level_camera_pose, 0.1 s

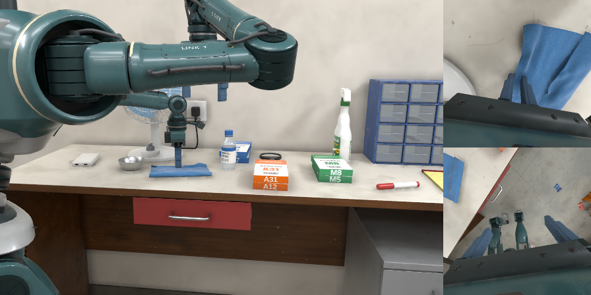R -42 75 905, 0 100 0, 72 0 -69, 110. L -150 350 1305, 1 100 -2, 15 -2 -99, 15. Base. Camera 469, 0 22 98, 100 -1 0
R490519476500600500572500431110 L463588576501600498515498401015 B500500500

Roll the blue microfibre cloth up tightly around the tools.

L463588576501600499515499401013
